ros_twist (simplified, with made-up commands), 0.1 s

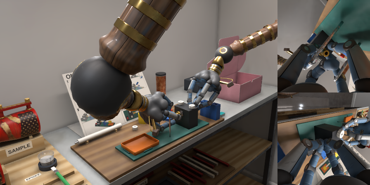R 507 -134 94, 4 71 -71, 73 46 50, 3, tips 0 -12 180, 10 0 180, -1 11 180, -11 -1 181. L 513 -17 88, -7 -86 -50, 4 50 -87, 0, tips 0 29 179, 16 1 179, 0 26 114, -18 2 179. Base. Camera -144 686 515, 74 -59 -32, -63 -77 -5

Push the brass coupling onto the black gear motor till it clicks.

right_twist: {linear: {x: 0.000, y: 0.000, z: 0.000}, angular: {x: 0.00, y: 0.00, z: 0.00}}
right_gripper: {position: 0.000}
right_thumb: {thumb_x: 0.000, thumb_y: 0.000, thumb_z: 0.000}
right_index: {index_x: 0.014, index_y: 0.013, index_z: 0.006}
right_middle: {middle_x: -0.011, middle_y: -0.002, middle_z: -0.001}
right_ring: {ring_x: 0.000, ring_y: 0.000, ring_z: 0.000}
left_twist: {linear: {x: 0.000, y: 0.000, z: 0.000}, angular: {x: 0.00, y: 0.00, z: 0.00}}
left_gripper: {position: 0.000}
left_thumb: {thumb_x: 0.000, thumb_y: 0.000, thumb_z: 0.000}
left_index: {index_x: 0.000, index_y: 0.000, index_z: 0.000}
left_middle: {middle_x: 0.000, middle_y: 0.000, middle_z: 0.000}
left_ring: {ring_x: 0.000, ring_y: 0.000, ring_z: 0.000}
cmd_vel: {linear: {x: 0.000, y: 0.000}, angular: {z: 0.00}}
